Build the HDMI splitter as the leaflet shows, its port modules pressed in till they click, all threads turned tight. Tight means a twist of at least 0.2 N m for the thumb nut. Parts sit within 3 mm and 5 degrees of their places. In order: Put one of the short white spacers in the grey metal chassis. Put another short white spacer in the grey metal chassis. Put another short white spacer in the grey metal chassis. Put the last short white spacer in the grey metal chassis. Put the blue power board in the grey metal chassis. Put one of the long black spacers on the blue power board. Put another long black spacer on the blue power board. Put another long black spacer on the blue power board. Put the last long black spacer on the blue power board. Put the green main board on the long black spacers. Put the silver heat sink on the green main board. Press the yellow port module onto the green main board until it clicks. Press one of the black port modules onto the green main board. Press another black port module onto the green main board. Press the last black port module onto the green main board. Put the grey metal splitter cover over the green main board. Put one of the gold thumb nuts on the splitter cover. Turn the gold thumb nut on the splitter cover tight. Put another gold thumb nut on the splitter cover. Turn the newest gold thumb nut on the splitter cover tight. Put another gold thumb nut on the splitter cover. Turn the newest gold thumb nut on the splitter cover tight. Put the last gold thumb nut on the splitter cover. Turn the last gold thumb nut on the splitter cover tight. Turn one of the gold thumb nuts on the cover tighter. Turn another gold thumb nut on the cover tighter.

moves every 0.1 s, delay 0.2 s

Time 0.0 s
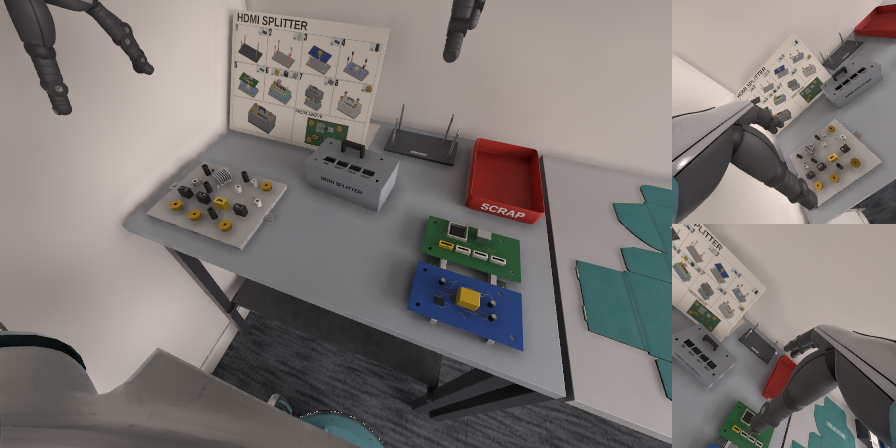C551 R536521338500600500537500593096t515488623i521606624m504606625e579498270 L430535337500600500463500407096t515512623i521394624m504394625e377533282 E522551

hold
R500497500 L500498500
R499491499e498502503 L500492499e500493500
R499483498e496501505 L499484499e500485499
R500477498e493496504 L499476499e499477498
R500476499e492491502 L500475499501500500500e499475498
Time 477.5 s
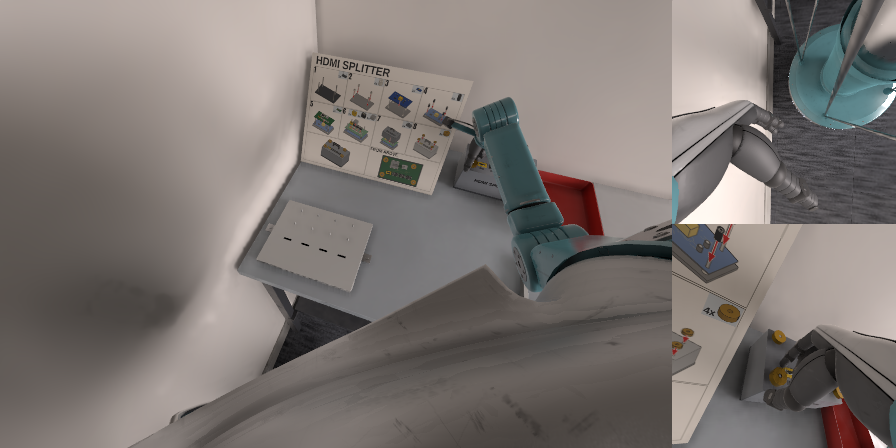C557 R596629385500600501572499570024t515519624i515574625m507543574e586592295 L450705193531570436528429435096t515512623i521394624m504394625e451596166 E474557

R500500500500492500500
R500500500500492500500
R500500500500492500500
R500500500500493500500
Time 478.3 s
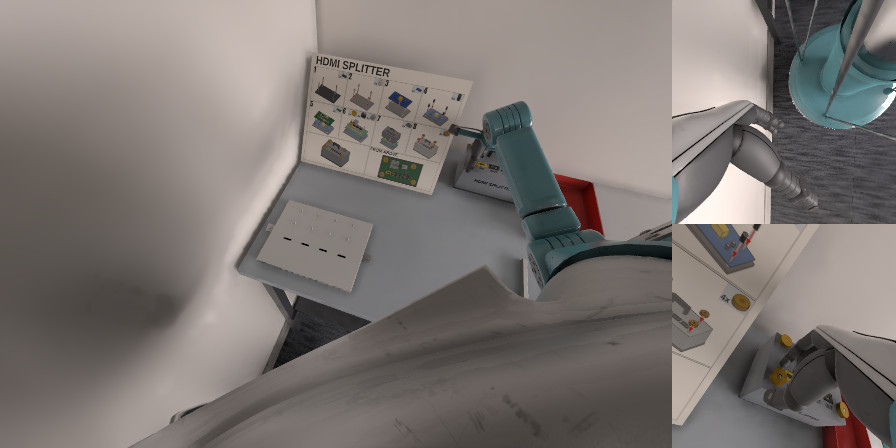C557 R596629385500600501555499583024t515519624i515574625m507543574e591591292 L450705193531570436528429435096t515512623i521394624m504394625e451596166 E474557

R500479499500499500500t500495500i500505500
R502467492500493500500
R504461482500488500500
R508462469499484500500
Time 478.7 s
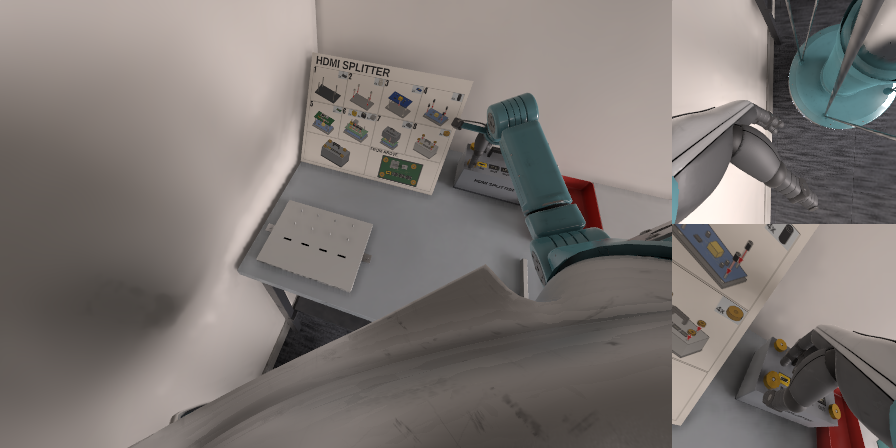C557 R595623385500600501554499584029t515516624i515578625m507543574e592590293 L450705193531570436528429435096t515512623i521394624m504394625e451596166 E474557

R510468459499482500500
R511473453499481500500
R512476451499482500500
R511480455499483500500
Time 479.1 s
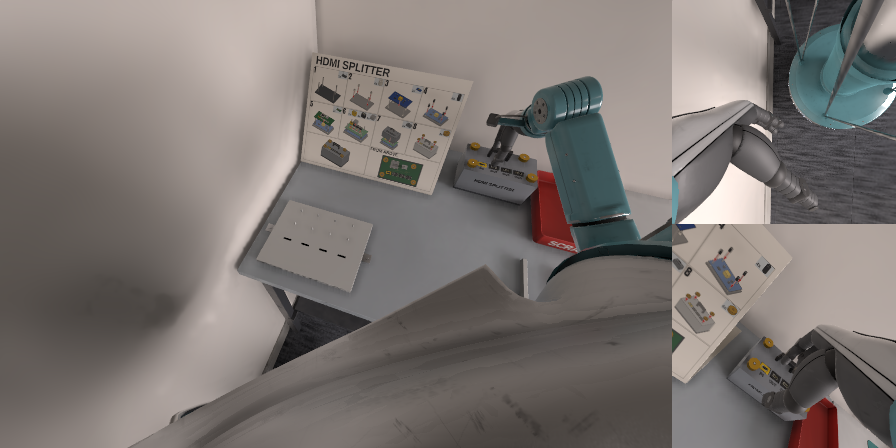C557 R599608371500600501533499594031t515515624i515579625m507543574e602588283 L450705193531570436528429435096t515512623i521394624m504394625e451596166 E474557

R509484462499486500500
R507488473499490501500
R504492483499494501500
R502496492499497500500
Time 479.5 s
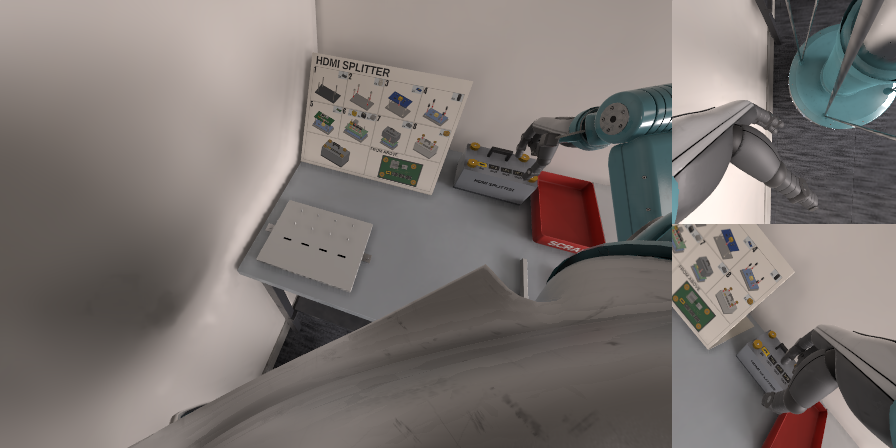C557 R603600354500600501511499599032t515514624i515579625m507543574e608586268 L450705193531570436528429435096t515512623i521394624m504394625e451596166 E474557

hold
hold
hold
hold
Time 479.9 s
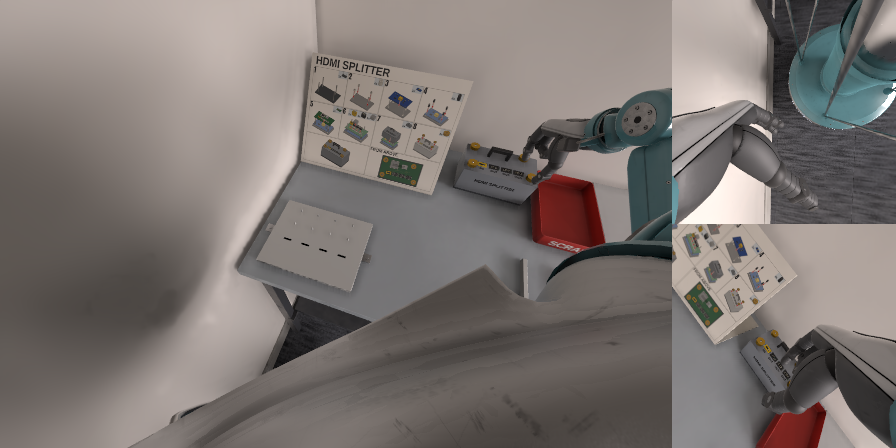C557 R604598350500600500507500600032t515514624i515579625m507543574e609586265 L450705193531570436528429435096t515512623i521394624m504394625e451596166 E474557

hold
hold
hold
hold
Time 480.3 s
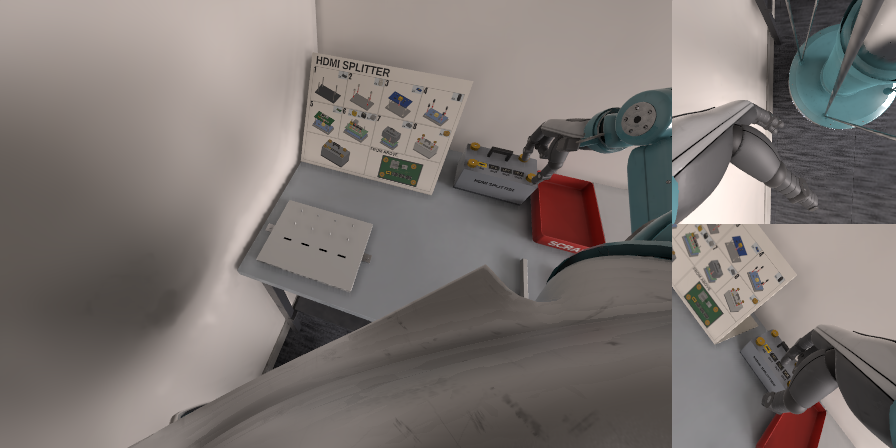C557 R604598351500600500507500600032t515514624i515579625m507543574e609586265 L450705193531570436528429435096t515512623i521394624m504394625e451596166 E474557

hold
hold
hold
hold
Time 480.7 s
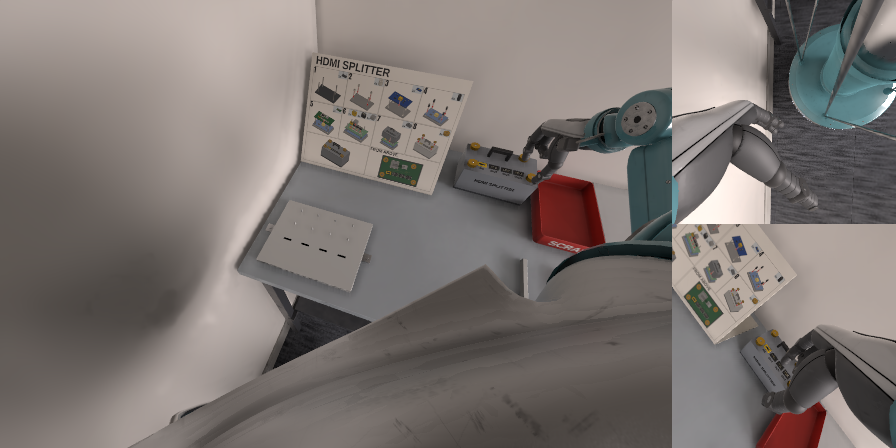C557 R604598351500600500507500600032t515514624i515579625m507543574e609586265 L450705193531570436528429435096t515512623i521394624m504394625e451596166 E474557

done
